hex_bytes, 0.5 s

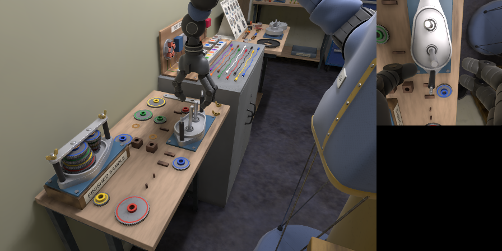R 20 484 839, 2 100 -1, 89 -2 -46, 69, tips 0 -47 173, 15 45 175, -15 45 175. Base. Camera 656, 0 58 81, 100 0 0

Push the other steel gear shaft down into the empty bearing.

80398F7F98498138027DE80080080080082781A80083581A800800800
